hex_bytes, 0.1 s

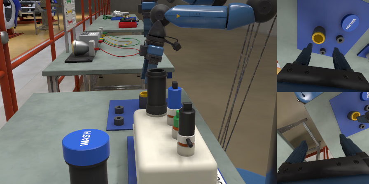R 46 146 1240, 0 100 0, -23 0 -97, 94. L 25 283 1032, -22 97 -5, 17 -1 -99, 60. Base. Camera 400, -1 31 95, 100 2 0

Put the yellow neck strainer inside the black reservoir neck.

8008008008008008000008257D18638087FB7EE5CB800800800
